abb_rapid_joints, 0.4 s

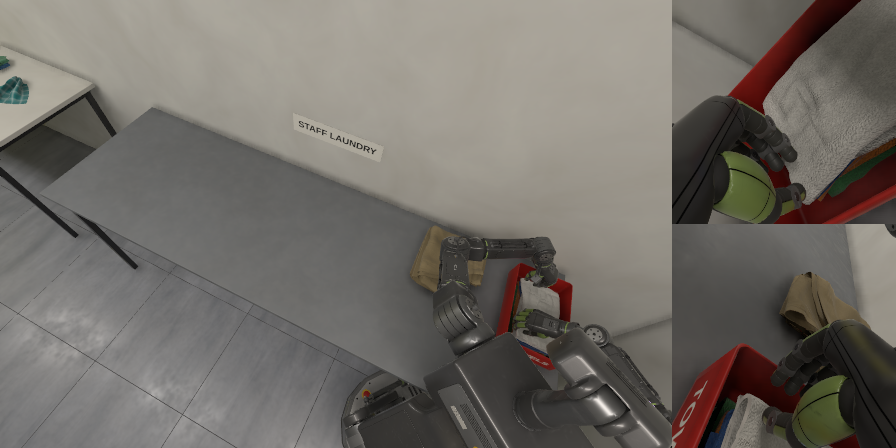R joints 79 8 -100 75 125 -51 -78, 406 126 104, 2 17 -98, -58 81 13, 19, tips 15 30 124, 21 64 126, 4 64 125, -13 64 121, -27 66 109. L joints 53 42 -49 80 68 -67 -28, 577 253 106, 3 17 -98, -63 77 11, 19, tips 15 -30 125, 21 -64 126, 4 -64 125, -13 -64 121, -28 -66 110. Torso joints 464. Base. Camera -389 146 1215, 28 48 -83, 91 -42 7
T_ROB_R: MoveAbsJ [79.2,7.8,-100.2,75.0,125.1,-51.4,-78.4], vmax, fine, tool0;
T_ROB_R: g_MoveTo 19.1;
T_ROB_R: Set_thumb [15.0,29.8,124.1];
T_ROB_R: Set_index [21.0,64.0,125.7];
T_ROB_R: Set_middle [3.9,63.7,125.1];
T_ROB_R: Set_ring [-12.6,64.3,121.4];
T_ROB_R: Set_little [-27.4,66.0,108.9];
T_ROB_L: MoveAbsJ [52.7,42.2,-49.1,80.3,67.9,-66.8,-28.1], vmax, fine, tool0;
T_ROB_L: g_MoveTo 19.0;
T_ROB_L: Set_thumb [14.7,-29.9,124.7];
T_ROB_L: Set_index [21.1,-64.0,125.5];
T_ROB_L: Set_middle [3.7,-63.8,125.4];
T_ROB_L: Set_ring [-12.7,-63.9,121.3];
T_ROB_L: Set_little [-27.5,-65.8,109.6];
Set_torso [464.3];
Set_base [0.0,0.0,0.0];

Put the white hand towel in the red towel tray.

T_ROB_R: MoveAbsJ [86.5,6.5,-101.9,79.8,126.2,-50.2,-71.3], vmax, fine, tool0;
T_ROB_R: g_MoveTo 19.4;
T_ROB_R: Set_thumb [14.6,29.4,124.4];
T_ROB_R: Set_index [21.1,64.0,125.7];
T_ROB_R: Set_middle [3.8,64.3,125.3];
T_ROB_R: Set_ring [-12.5,64.4,121.3];
T_ROB_R: Set_little [-27.3,66.0,108.8];
T_ROB_L: MoveAbsJ [53.4,47.0,-46.2,86.5,71.3,-69.2,-26.8], vmax, fine, tool0;
T_ROB_L: g_MoveTo 18.8;
T_ROB_L: Set_thumb [14.7,-29.5,124.3];
T_ROB_L: Set_index [21.1,-63.9,125.6];
T_ROB_L: Set_middle [4.0,-64.2,125.5];
T_ROB_L: Set_ring [-12.7,-64.0,121.3];
T_ROB_L: Set_little [-27.5,-65.9,109.5];
Set_torso [463.0];
Set_base [-0.1,0.1,0.0];
